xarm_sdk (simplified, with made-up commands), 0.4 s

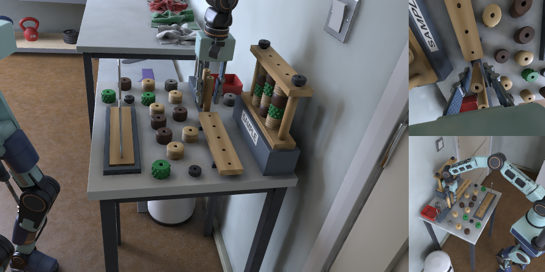R 621 254 71, 0 0 -100, -92 -39 0, 38. Camera 726 -631 541, -9 82 -57, 98 19 11
arm.set_servo_cartesian([620.8, 254.1, 70.7, 179.9, 0.0, -67.2])
arm.set_gripper_position(232)

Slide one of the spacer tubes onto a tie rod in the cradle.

arm.set_servo_cartesian([621.0, 254.0, 71.0, 179.9, 0.0, -67.1])
arm.set_gripper_position(60)
